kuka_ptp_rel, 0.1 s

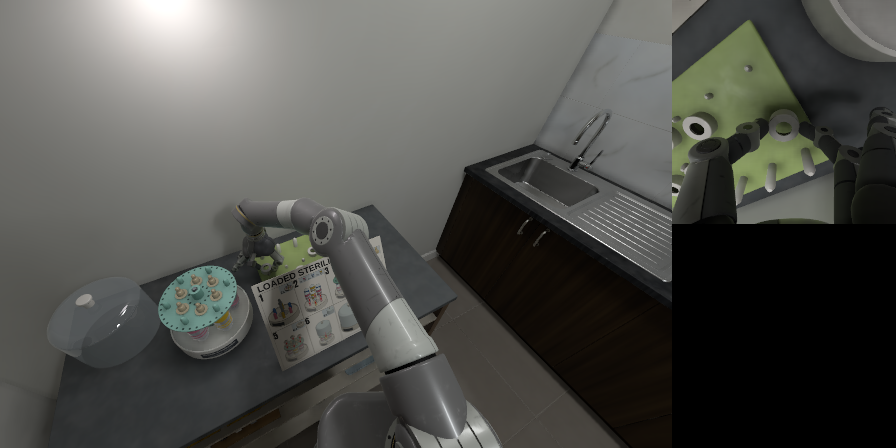R joints -18 76 40 54 -66 74 -49, 656 415 54, 0 -1 -100, 14 99 -1, 39, tips 0 -32 176, 30 115 166, 0 30 178, -30 115 165. Torso joints 853. Base. Camera 22 156 906, 71 -1 -70, -2 -100 0

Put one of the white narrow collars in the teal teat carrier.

PTP_REL {A1 0.20, A2 -2.30, A3 0.35, A4 1.52, A5 0.33, A6 1.18, A7 0.14}
GRIP(24.0)
